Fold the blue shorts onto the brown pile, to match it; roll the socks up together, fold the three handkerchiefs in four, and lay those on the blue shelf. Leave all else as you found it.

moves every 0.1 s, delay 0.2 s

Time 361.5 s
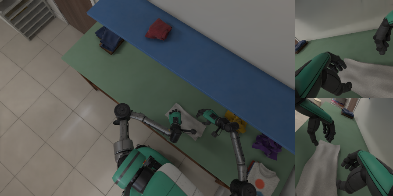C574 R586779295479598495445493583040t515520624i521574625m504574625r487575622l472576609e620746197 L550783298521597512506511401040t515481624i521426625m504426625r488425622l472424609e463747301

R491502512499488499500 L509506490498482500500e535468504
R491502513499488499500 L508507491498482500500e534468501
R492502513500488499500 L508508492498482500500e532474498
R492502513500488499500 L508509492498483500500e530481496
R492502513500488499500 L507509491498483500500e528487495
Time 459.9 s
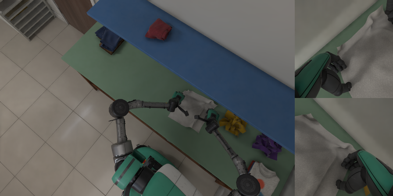C574 R603798304501600501550499587040t515520624i521574625m504574625r488575622l473577609e613715207 L554798332501600502440502420040t514481624i521426625m504425625r488425621l472424609e460720301

Rt500499500
hold
Rt500504500i500495500m500496500r500494500l500495500 Lt501495500i500505500m500505500r500505500l500504500
R500503500
Ri500495500m500496500r500494500l500495500 Li500505500m500505500r500505500l500505500
Rt500505500i500494500m500496500r500494500l500495500 Li500506500m500505500r500505500l500505500
Ri500494500m500496500r500494500l500495500 Lt501495500i500506500m500505500l500505500
Rt500505500i500493499m500496500r500494500l500495500 L499503500t501495500i500507499m500505500r500505500l501506500
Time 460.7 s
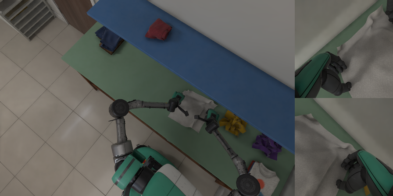C574 R603798304501600501550499587035t515520624i521571626m504570625r488567622l473571609e613715207 L554798332501600502440502420035t514480624i521428626m504431625r488432621l472429609e460720301

Rt500506500i500492499m500496500r500494500l500495500 L499503500t501495500i500503499m500505500r500505500l501506500
Rt500502499i500498499m500496500r500494500l500495500 L499504500t501494500m500505500l500506500
Rm500496500r500494500l500495500 Lt500494500m500505500r500505500l500506500
Rt501500500m500496500r500494500l500495500 Lt500494500m500505500r500505500l500506500
Rm500496500r500494499l500495500 Lt500498499m500505500r500505500l500506500
